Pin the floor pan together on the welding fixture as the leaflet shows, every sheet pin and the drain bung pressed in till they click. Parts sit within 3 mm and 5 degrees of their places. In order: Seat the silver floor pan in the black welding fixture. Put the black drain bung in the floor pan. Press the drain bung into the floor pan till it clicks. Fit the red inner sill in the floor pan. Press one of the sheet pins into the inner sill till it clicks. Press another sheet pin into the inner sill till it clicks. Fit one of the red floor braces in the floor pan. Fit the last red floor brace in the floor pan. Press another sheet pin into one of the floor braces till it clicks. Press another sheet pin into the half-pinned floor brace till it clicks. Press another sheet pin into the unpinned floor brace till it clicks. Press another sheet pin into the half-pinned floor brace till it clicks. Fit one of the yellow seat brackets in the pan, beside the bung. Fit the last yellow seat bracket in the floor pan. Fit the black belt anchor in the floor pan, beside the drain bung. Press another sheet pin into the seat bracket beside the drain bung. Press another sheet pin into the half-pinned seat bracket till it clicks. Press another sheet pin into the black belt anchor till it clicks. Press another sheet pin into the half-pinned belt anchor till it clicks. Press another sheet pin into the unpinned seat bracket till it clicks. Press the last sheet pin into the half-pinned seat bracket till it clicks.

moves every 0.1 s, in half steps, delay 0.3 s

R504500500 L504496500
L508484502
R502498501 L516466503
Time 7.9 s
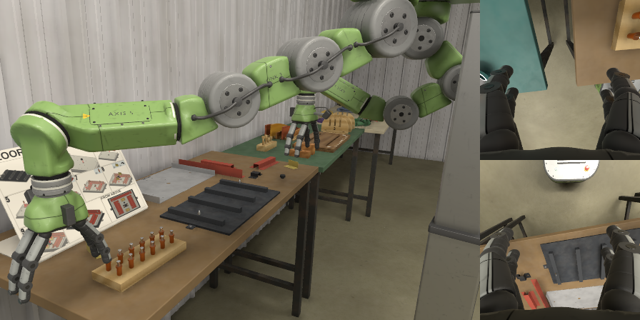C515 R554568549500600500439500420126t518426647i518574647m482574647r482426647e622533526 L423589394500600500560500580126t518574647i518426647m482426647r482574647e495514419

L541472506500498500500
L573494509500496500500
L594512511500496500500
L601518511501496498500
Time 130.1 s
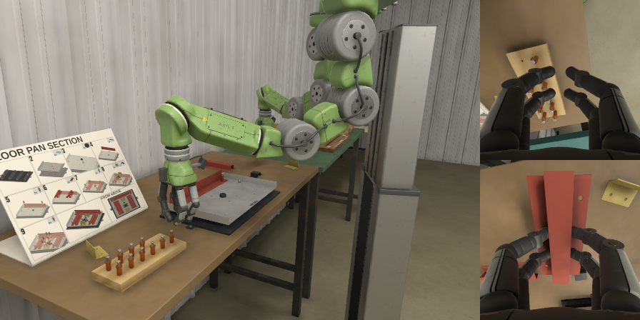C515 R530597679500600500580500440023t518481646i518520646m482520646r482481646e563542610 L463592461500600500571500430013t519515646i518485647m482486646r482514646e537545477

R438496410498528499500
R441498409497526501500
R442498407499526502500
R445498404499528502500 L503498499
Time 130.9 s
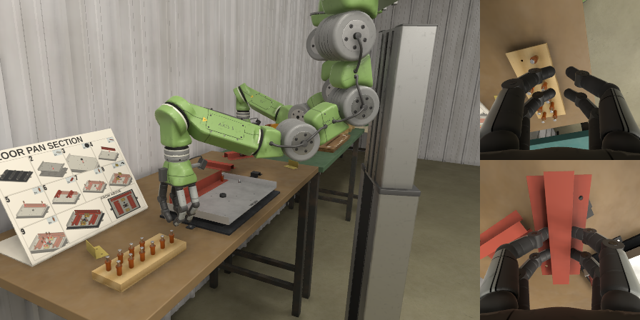C515 R503595640500600501551500414023t518481646i518520646m482520646r482481646e562547593 L463592460500600500571500430013t519515646i518485647m482486646r482514646e537545477

R462498396497528501500
R465498395497528501500
R467498396497528501500
R469496395497528501500
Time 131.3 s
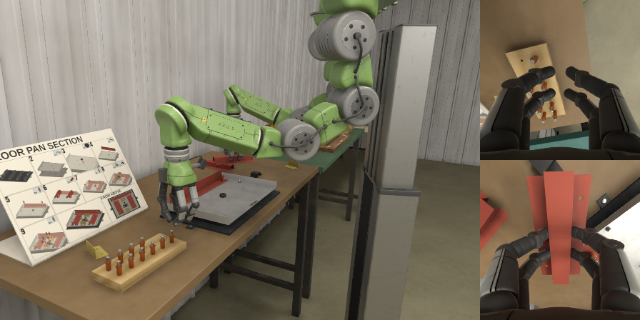C515 R493595619500600501531501405023t518481646i518520646m482520646r482481646e562550588 L463592460500600500571500430013t519515646i518485647m482486646r482514646e537545477

R473496393497528501500
R477498392499528502500
R479498393499528502500
R482498392497528501500
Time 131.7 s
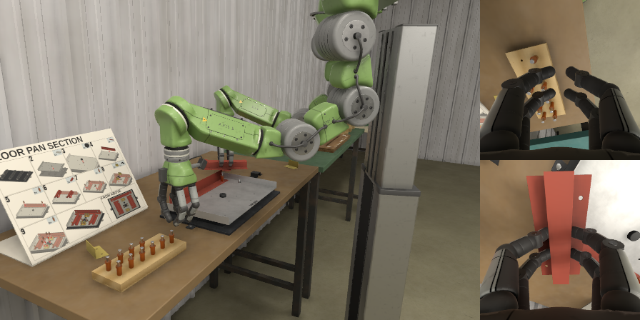C515 R485595593500600500508500400023t518481646i518520646m482520646r482481646e559552583 L463592460500600500571500430013t519515646i518485647m482486646r482514646e537545477

R485496389497526501500
R490496389497526501500e477496474
R493496391497528501500
R495498392497528501500
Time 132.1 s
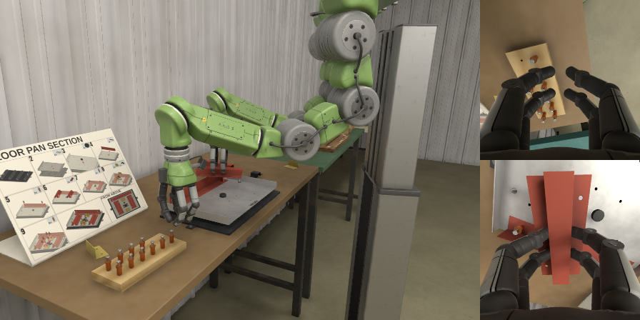C515 R482595573500600500490500401023t518481646i518520646m482520646r482481646e556553580 L463592460500600500571500430013t519515646i518485647m482486646r482514646e537545477

R497498393497526501500
R499500392497526501500
R502506400497524501500
R502526424497518501500
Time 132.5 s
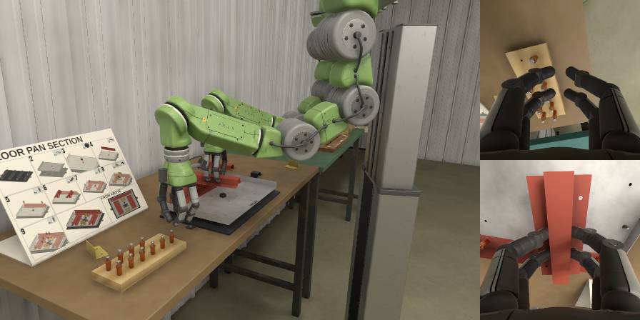C515 R480595546500600500468500405023t518481646i518520646m482520646r482481646e550553572 L463592460500600500571500430013t519515646i518485647m482486646r482514646e537545477

R503546451497512501500
R502554477
R503548495
R504528502
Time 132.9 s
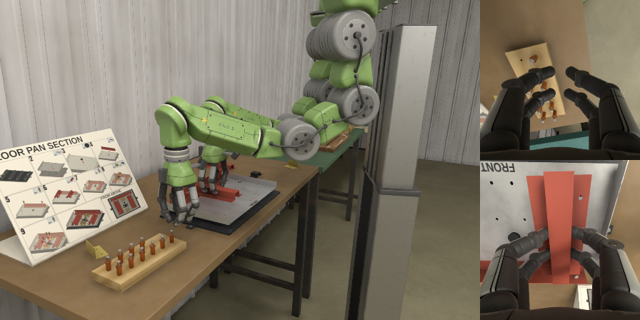C515 R480600530500600500456500410023t518481646i518520646m482520646r482481646e547554566 L463592460500600500571500430013t519515646i518485647m482486646r482514646e537545477

hold
hold
hold
hold
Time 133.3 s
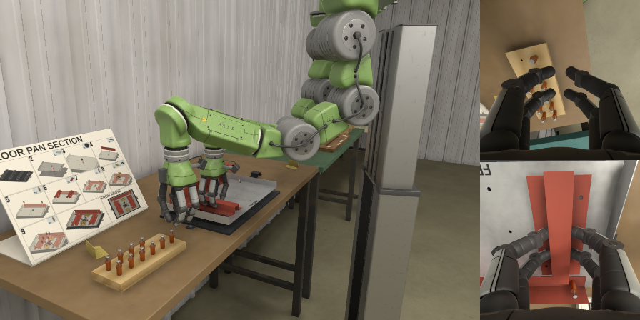C515 R480608528500600499454499411023t518481646i518520646m482520646r482481646e547556565 L463592460500600500571500430013t519515646i518485647m482486646r482514646e537545477

R501498503
R499498506
hold
hold
hold
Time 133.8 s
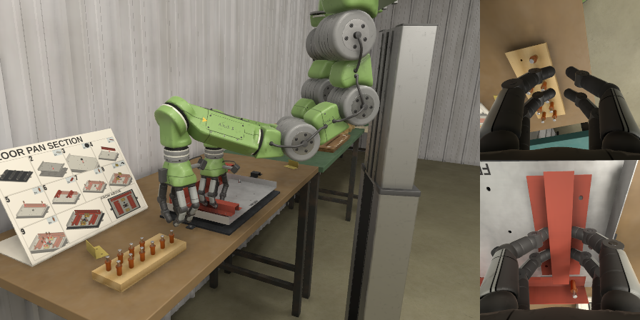C515 R480608528500600499455499411023t518481646i518520646m482520646r482481646e547556565 L463592460500600500571500430013t519515646i518485647m482486646r482514646e537545477

hold
hold
Rr500541476
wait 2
R502500505502502501500
R500504509
R501506507
R503504503
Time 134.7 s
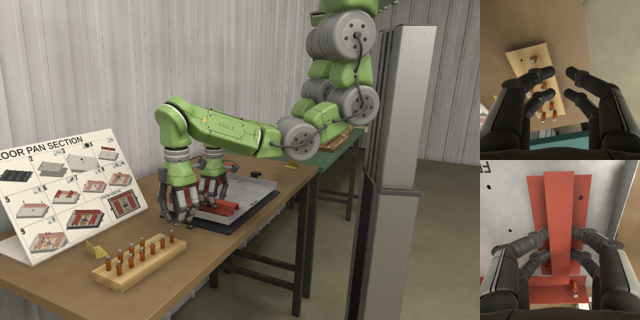C515 R480608529500600499454499411023t518481646i518520646m482520646r482481646e547556566 L463592460500600500571500430013t519515646i518485647m482486646r482514646e537545477

R502502501
R502502501
hold
hold
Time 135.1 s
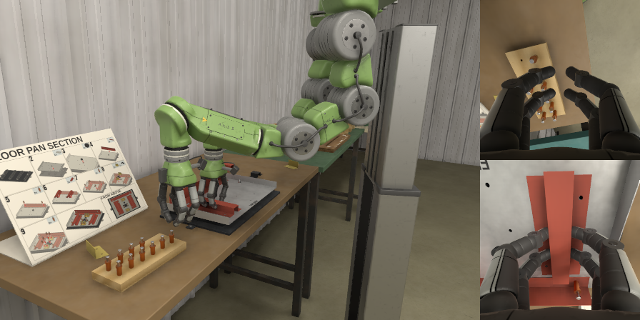C515 R480610530500600500454500411023t518481646i518520646m482520646r482481646e548557566 L463592460500600500571500430013t519515646i518485647m482486646r482514646e537545477

Rt500515494i500477491m500476490r500523491
Rt500499500i500499500m500499500r500501500
Ri500501500m500501500r500499500
Rt500499500i500501500m500501500r500499500
Rt500499500i500501500m500501500r500499500
Rt500498500i500502500m500502500r500498500
Rt500493500i500507500m500507500r500493500
Ri500507500m500507500
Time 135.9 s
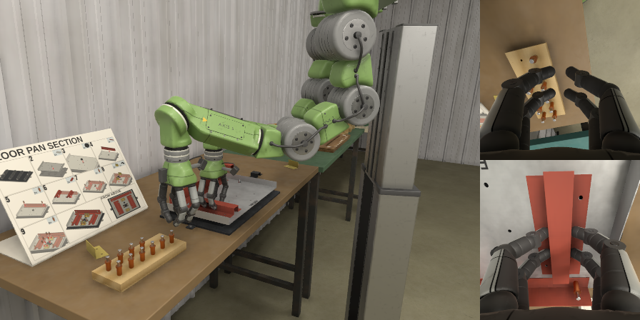C515 R480610529500600500454500411028t518479646i518522646m482522647r482478647e548557566 L463592460500600500571500430013t519515646i518485647m482486646r482514646e537545477

Ri500504500m500505500
hold
R502492501
R502478501
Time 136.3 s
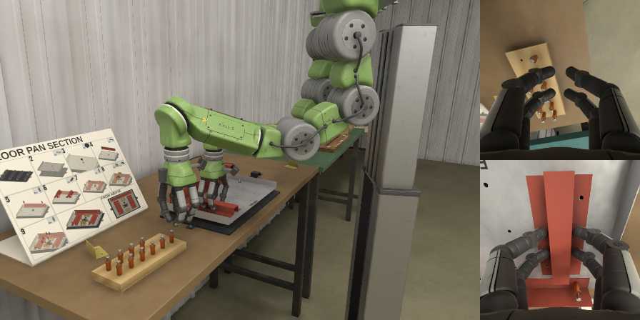C515 R480610530500600500454500411039t518473646i518528646m482527647r482473647e548557566 L463592460500600500571500430013t519515646i518485647m482486646r482514646e537545477

R501466503
R504464502
R504474502
R502488501
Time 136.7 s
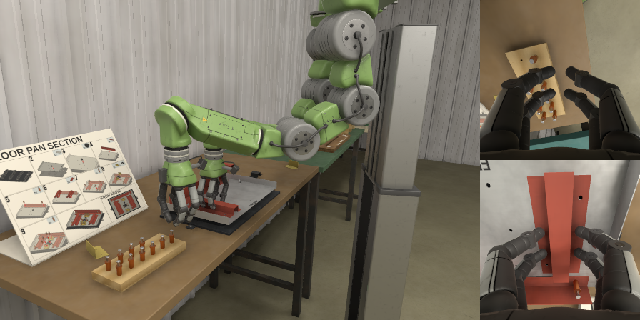C515 R480607529499600500454500411042t518471646i518529646m482529647r482471647e547556566 L463592460500600500571500430013t519515646i518485647m482486646r482514646e537545477

hold
R501498503
hold
R503486508
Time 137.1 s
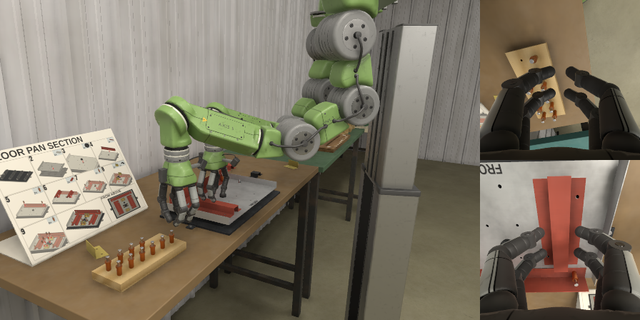C515 R480603529499600500454500411042t518471646i518529646m482529647r482471647e547555566 L463592460500600500571500430013t519515646i518485647m482486646r482514646e537545477

R503466517
R501462540m500499499
R500478575501502498500
R499492601m500499500
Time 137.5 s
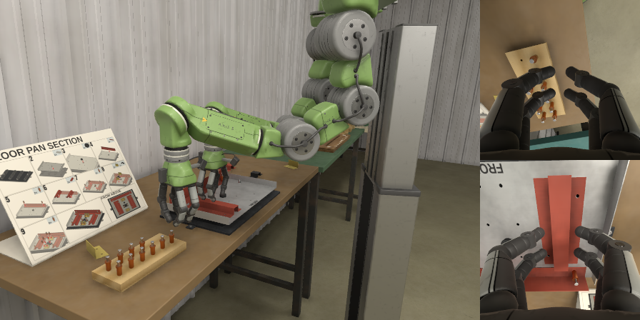C515 R480602530499600500454500411042t518471646i518529646m482529647r482471647e547555566 L463592460500600500571500430013t519515646i518485647m482486646r482514646e537545477

R500498610
R499498607500500500500
R500500606
R499500607
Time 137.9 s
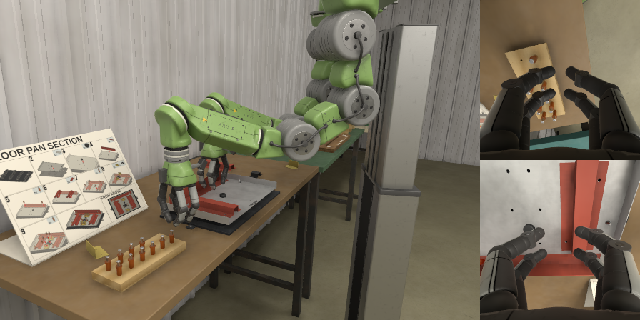C515 R479597544500600500453500412042t518471646i518529646m482528646r482471647e549554571 L463592460500600500571500430013t519515646i518485647m482486646r482514646e537545477

R499500607
R500500606
R500500606
R499498607502502501500
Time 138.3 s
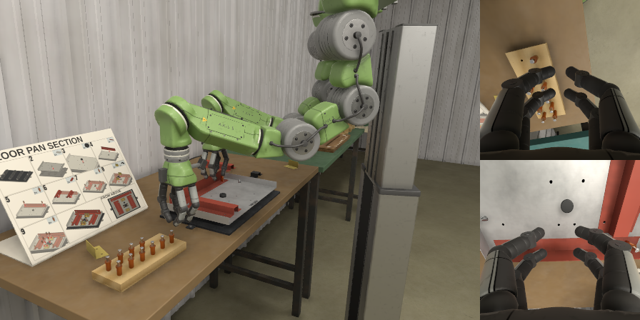C515 R478597567500600499453499412042t518471646i518529646m482528647r482471647e552555578 L463592460500600500571500430013t519515646i518485647m482486646r482514646e537545477

R499498607
R499500607
R499500607
R500500606
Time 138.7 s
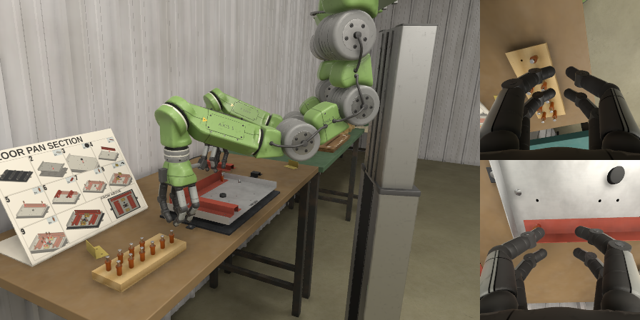C515 R478597590500600499453499412042t518471646i518529646m482528647r482471647e552554584 L463592460500600500571500430013t519515646i518485647m482486646r482514646e537545477

R500498606503502499500
R500498606
R498498605
R500498606
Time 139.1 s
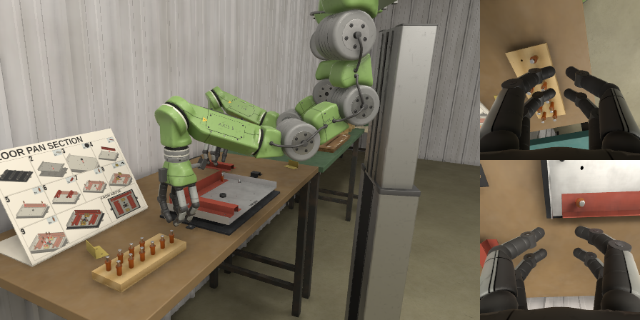C515 R477597617500600499452499412042t518471646i518529646m482528647r482471647e547552593 L463592460500600500571500430013t519515646i518485647m482486646r482514646e537545477

R500498606
R500498606
R498498605
R499502603
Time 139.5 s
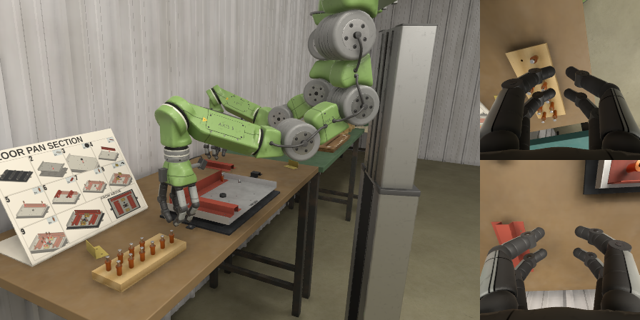C515 R476597640500600499452499412042t518471646i518529646m482528647r482471647e541548603 L463592460500600500571500430013t519515646i518485647m482486646r482514646e537545477

R499510601
R499524579
R500542544
R501540516
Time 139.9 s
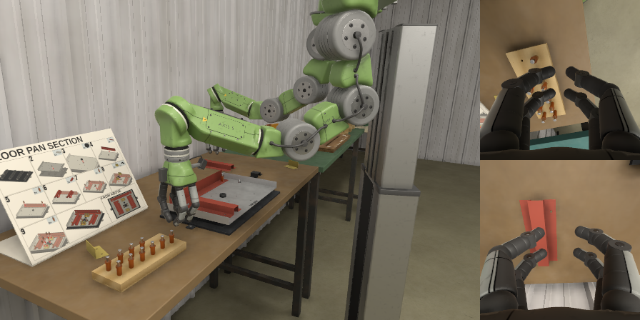C515 R475597660500600499452499412042t518471646i518529646m482528647r482471647e536543613 L463592460500600500571500430013t519515646i518485647m482486646r482514646e537545477

R500520500
R500502496
R502498496502502501500
hold
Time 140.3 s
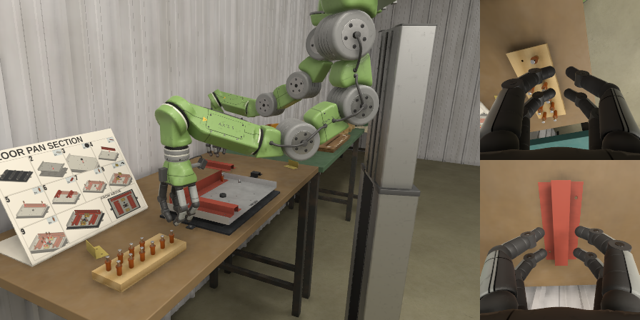C515 R475605672501600499452499413042t518471646i518529646m482528647r482471647e532540620 L463592461500600500571500430013t519515646i518485647m482486646r482514646e537545477

hold
R499522497
R499544497499502502500
R501544498
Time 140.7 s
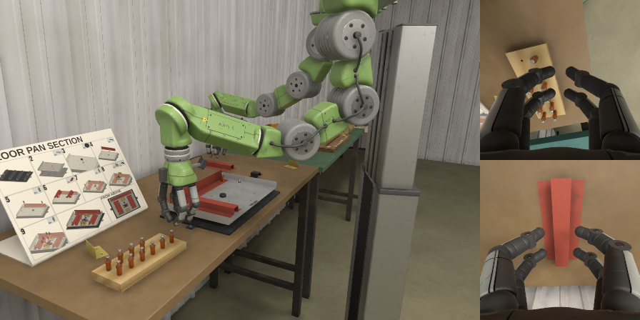C515 R475605672500600500451500413042t518471646i518529646m482528647r482471647e533540620 L463592460500600500571500430013t519515646i518485647m482486646r482514646e537545477

R503532499
R503522497502500501500
R503514497
R501506498
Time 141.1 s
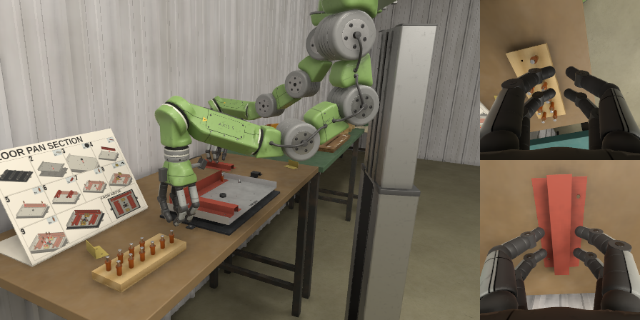C515 R475613672500600499450499413042t518471646i518529646m482528647r482471647e532541621 L463592460500600500571500430013t519515646i518485647m482486646r482514646e537545477

hold
hold
Rt500502500i500498500m500497500r500503500
Rt500504500i500496500m500495500r500505500
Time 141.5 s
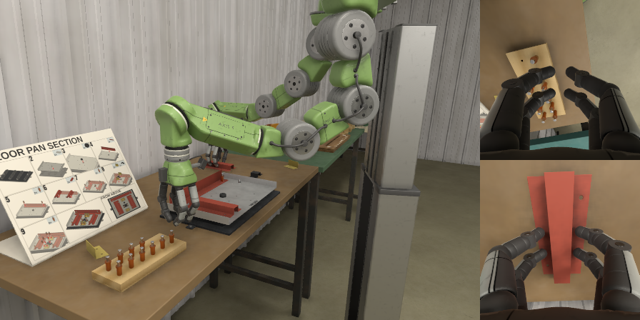C515 R475617672500600500450500413042t518471646i518529646m482528647r482471647e532541621 L463592460500600500571500430013t519515646i518485647m482486646r482514646e537545477

Ri500496500m500495500r500505500
Rt500504500i500496500m500495500r500505500
Rt500504500i500496500m500495500r500505500
Rt500504500i500496500m500499500r500505500
Rt500504500i500496500r500505500
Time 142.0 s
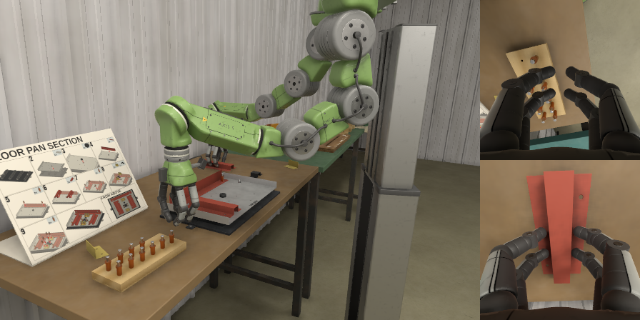C515 R475617672500600500450500413035t518475646i518526646m482524647r482475647e532541620 L463592460500600500571500430013t519515646i518485647m482486646r482514646e537545477

Rt500504501i500496501r500500499
R503498499t500510497i500485495m500482494r500516494
Rt501520491i500468485m500465484r500532485
Rt501529484i500457474m500455473r500542475
Rm500457474
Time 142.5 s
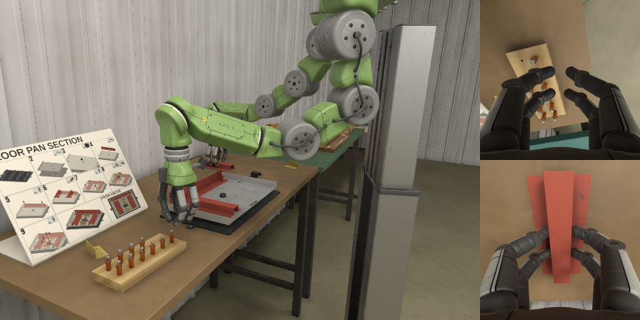C515 R475617672499600500450500413027t518480647i518522647m482523647r482479647e532541620 L463592460500600500571500430013t519515646i518485647m482486646r482514646e537545477

Rt500528485i500459476r500541476
Rm500458475
hold
hold
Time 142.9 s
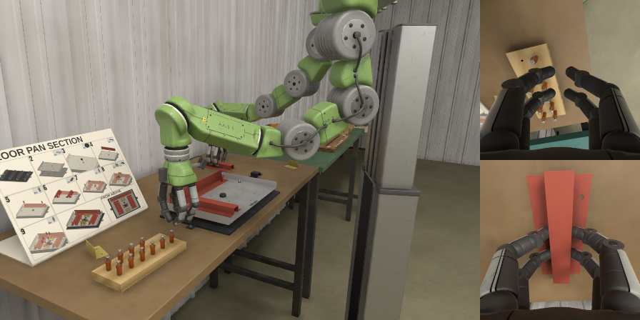C515 R475617672499600500450500413023t519481646i518521646m482520646r482481646e532541620 L463592460500600500571500430013t519515646i518485647m482486646r482514646e537545477

hold
R502494496
R503494495
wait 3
R503476497
R503456499
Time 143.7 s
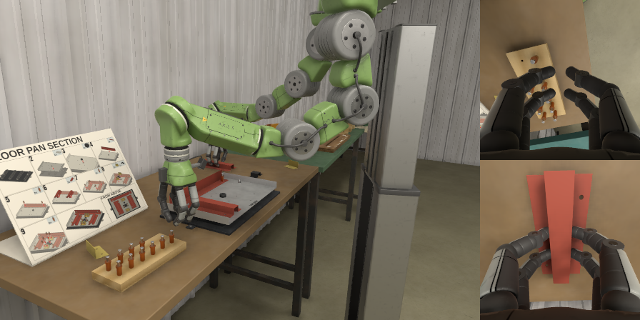C515 R475617671499600500450500413023t519481646i518521646m482520646r482481646e532542620 L463592460500600500571500430013t519515646i518485647m482486646r482514646e537545477

R501450498
R501452498
R503468497
hold
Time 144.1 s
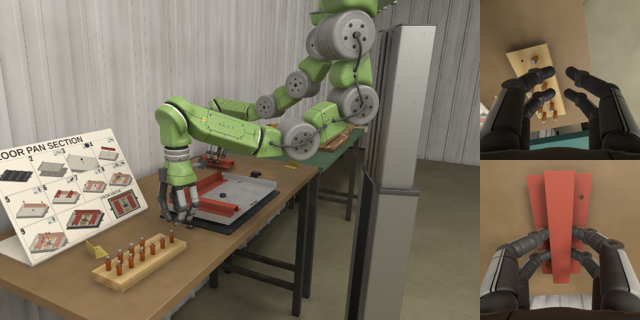C515 R475610671499600500450500413023t519481646i518521646m482520646r482481646e533542619 L463592461500600500571500430013t519515646i518485647m482486646r482514646e537545477

hold
hold
R501496498
R501492498
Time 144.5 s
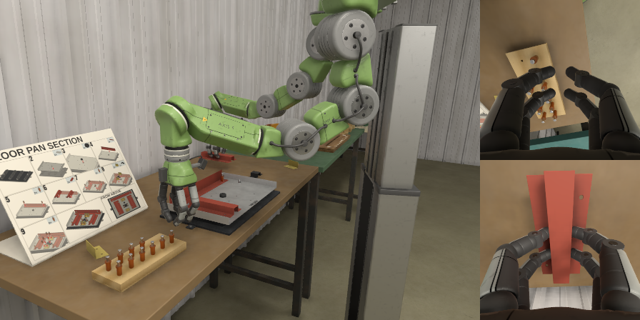C515 R475606671499600500450500413023t519481646i518521646m482520646r482481646e533541619 L463592460500600500571500430013t519515646i518485647m482486646r482514646e537545477

R500470496
R500446487
R493442457
R487452423
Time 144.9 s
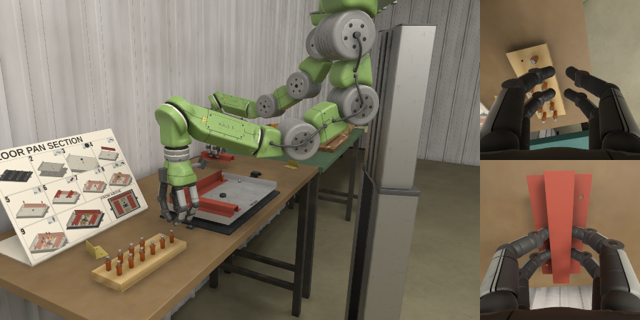C515 R475604671500600500450500413023t519481646i518521646m482520646r482481646e533541619 L463592461500600500571500430013t519515646i518485647m482486646r482514646e537545477

R482472401
R483488393500498500500
R490496389
R497498388498498499500i501459475m501458475r501540477
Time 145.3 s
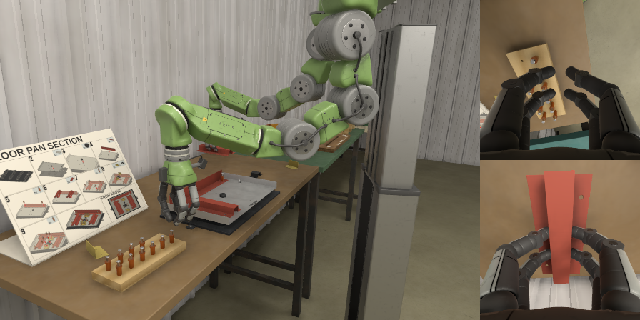C515 R473595660499600501450500413023t519481646i518521646m482520646r482481646e534542614 L463592461500600500571500430013t519515646i518485647m482486646r482514646e537545477

R505498390e524514447 Le498502499
R513498391498498499500e531512448 Le498504499
R522498391
R530500393
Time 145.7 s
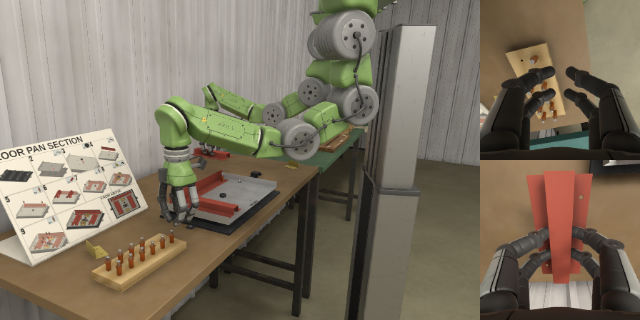C515 R471595637499600501451500413023t519481646i518521646m482520646r482481646e538547602 L463592460500600500571500430013t519515646i518485647m482486646r482514646e537545477

R539500397500498500500
R548498401
R555498404497498501500
R562500410
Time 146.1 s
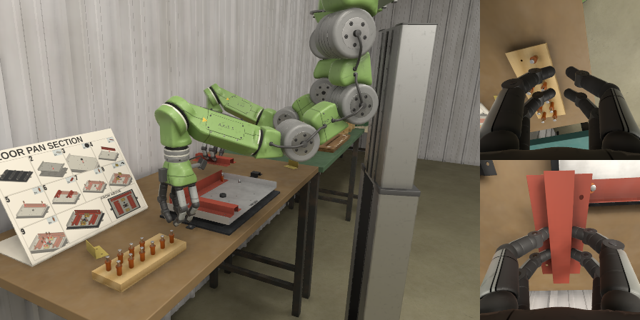C515 R476594614499600501452500412023t518481646i518520646m482520646r482481646e546551592 L463592460500600500571500430013t519515646i518485647m482486646r482514646e537545477

R570500416498498499500
R574500417
R576504423
R573508433
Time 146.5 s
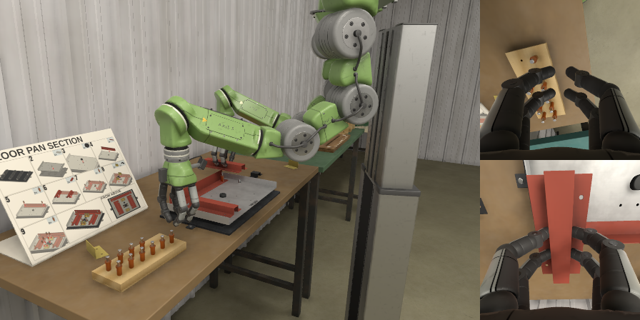C515 R488594594498600501453500412023t518481646i518520646m482520646r482481646e560555584 L463592460500600500571500430013t519515646i518485647m482486646r482514646e537545477

R554522455498498499500
R529538476
R510542492
R503536499
